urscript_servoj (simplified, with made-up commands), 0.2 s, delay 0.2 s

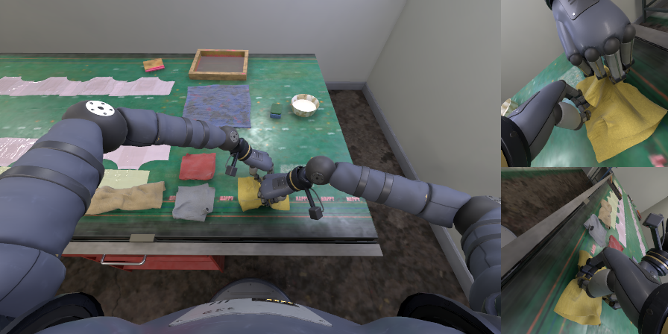R joints 47 44 -78 109 71 -46 -36, 413 -63 888, 12 3 -99, -1 100 3, 0, tips 15 40 123, 23 53 125, 5 51 125, -10 43 56, -22 42 51. L joints 81 12 -124 70 -40 29 113, 511 -38 865, -4 -2 -100, 2 100 -2, 0, tips 16 -42 123, 23 -57 126, 6 -55 124, -10 -43 56, -22 -42 51. Torso joints 799. Base. Head 0 55. Camera 122 0 1499, 57 0 -82, 0 -100 0
right: servoj([0.8219, 0.7694, -1.3559, 1.9046, 1.2424, -0.7996, -0.6268])
right: rq_move(255)
right: set_thumb([0.015, 0.040, 0.123])
right: set_index([0.023, 0.053, 0.125])
right: set_middle([0.005, 0.051, 0.125])
right: set_ring([-0.010, 0.043, 0.056])
right: set_little([-0.022, 0.042, 0.051])
left: servoj([1.4178, 0.2095, -2.1559, 1.2267, -0.6941, 0.5022, 1.9700])
left: rq_move(255)
left: set_thumb([0.016, -0.042, 0.123])
left: set_index([0.023, -0.057, 0.126])
left: set_middle([0.006, -0.055, 0.124])
left: set_ring([-0.010, -0.043, 0.056])
left: set_little([-0.022, -0.042, 0.051])
set_torso([0.799])
set_base([0.000, 0.000, 0.0000])
set_head([0.0006, 0.9602])

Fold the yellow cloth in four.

right: servoj([0.8308, 0.7668, -1.3512, 1.9138, 1.2413, -0.8125, -0.6127])
right: set_thumb([0.017, 0.057, 0.116])
right: set_index([0.021, 0.043, 0.121])
right: set_middle([0.005, 0.041, 0.120])
right: set_little([-0.021, 0.042, 0.051])
left: servoj([1.4502, 0.2136, -2.1656, 1.2557, -0.6938, 0.4993, 1.9940])
left: set_thumb([0.018, -0.057, 0.116])
left: set_index([0.021, -0.046, 0.121])
left: set_middle([0.005, -0.047, 0.120])
set_base([0.000, 0.000, -0.0002])
